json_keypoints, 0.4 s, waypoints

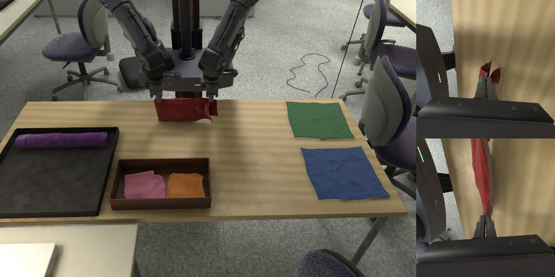R 366 -107 130, -26 -1 -97, 97 1 -26, 2. L 365 113 130, -26 0 -97, 97 0 -26, 2. Base. Camera 1501 64 927, -74 3 -67, 2 100 1
{"right": {"points": [396.7, -106.4, 246.1, 354.9, -107.1, 133.1, 376.2, -107.0, 127.3]}, "left": {"points": [396.2, 112.8, 246.1, 375.6, 112.6, 127.4, 354.4, 112.6, 133.1]}, "base": [0.0, 0.0, 0.000]}

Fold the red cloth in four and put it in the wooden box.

{"right": {"points": [444.3, -106.9, 231.2, 400.3, -106.9, 119.1, 419.5, -106.8, 113.3]}, "left": {"points": [444.1, 112.7, 230.9, 419.1, 112.4, 113.2, 399.9, 112.4, 118.9]}, "base": [0.0, 0.1, 0.000]}
